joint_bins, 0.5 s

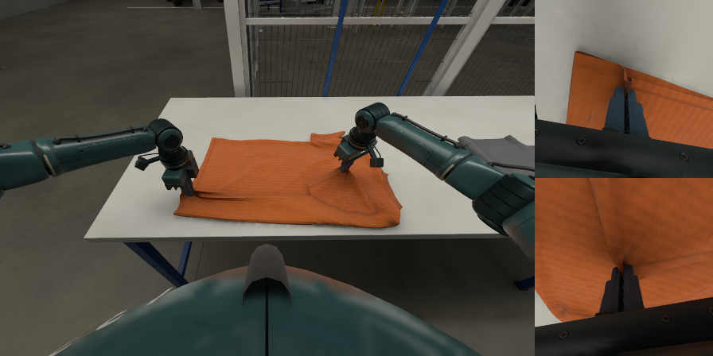R joints 62 35 -65 69 62 -81 1, 589 -256 848, 15 1 -99, -49 87 -7, 3. L joints 77 43 -96 86 82 -75 -47, 501 236 836, -1 0 -100, 100 -4 -1, 3. Torso joints 408. Base. Head 0 48. Camera 108 0 1334, 67 0 -74, 0 -100 0

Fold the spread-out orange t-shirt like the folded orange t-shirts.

129 125 127 123 127 128 124 4 128 127 128 125 128 128 127 1 128 128 128 128 128 128
